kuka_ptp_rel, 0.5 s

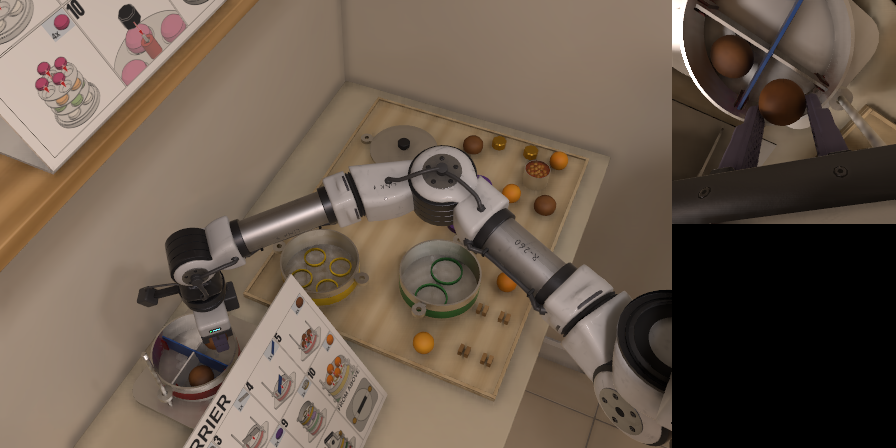R joints 26 100 -103 75 -80 80 -2, 850 110 943, 4 -3 -100, 77 -64 5, 40. Torso joints 686. Base. Camera 329 494 1954, 36 -52 -78, -85 -52 -5

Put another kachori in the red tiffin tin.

PTP_REL {A1 -0.39, A2 -2.74, A3 -2.08, A4 -0.22, A5 -2.06, A6 -2.73, A7 0.42}
GRIP(35.7)
